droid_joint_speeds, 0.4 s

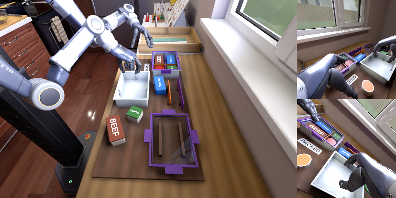R joints -44 27 -19 83 -24 -90 59, 406 136 123, 0 0 -100, 100 -1 0, 49, tips 15 15 124, 23 79 125, 6 79 125, -10 40 66, -21 39 60. L joints 26 34 39 67 38 -116 -58, 445 358 147, -7 -61 -79, -91 36 -20, 96, tips 15 12 123, 21 -106 124, 4 -106 125, -13 -107 122, -28 -104 102. Torso joints 731. Base. Camera 529 -445 513, -4 70 -71, 100 3 -3

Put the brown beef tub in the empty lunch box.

[0.35, -0.52, 0.05, 0.67, 0.06, 0.13, -0.58, 0.31, 0.000, -0.022, 0.000, 0.000, 0.022, 0.000, 0.000, 0.022, 0.000, 0.000, 0.000, 0.000, 0.000, 0.000, 0.000, 0.00, 0.00, 0.00, 0.00, 0.00, 0.00, 0.00, 0.00, 0.000, 0.000, 0.000, 0.000, 0.000, 0.000, 0.000, 0.000, 0.000, 0.000, 0.000, 0.000, 0.000, 0.000, 0.000, 0.000, 0.000, 0.000, 0.000]
